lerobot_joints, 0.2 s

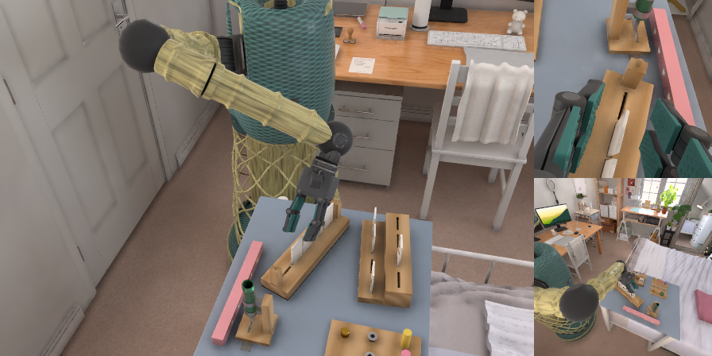R joints 123 18 57 112 78 86 129, 740 -46 975, 51 -44 -74, -65 -76 1, 44. Torso joints 564. Camera 1559 -167 1839, -76 4 -64, 10 99 -5
{"j1.pos": 122.7, "j2.pos": 18.3, "j3.pos": 57.0, "j4.pos": 112.2, "j5.pos": 78.2, "j6.pos": 85.6, "j7.pos": 129.5, "grip.pos": 39, "t1.pos": 564.4}

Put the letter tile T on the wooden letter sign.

{"j1.pos": 123.3, "j2.pos": 16.2, "j3.pos": 60.0, "j4.pos": 112.8, "j5.pos": 78.8, "j6.pos": 85.2, "j7.pos": 126.9, "grip.pos": 39, "t1.pos": 564.6}
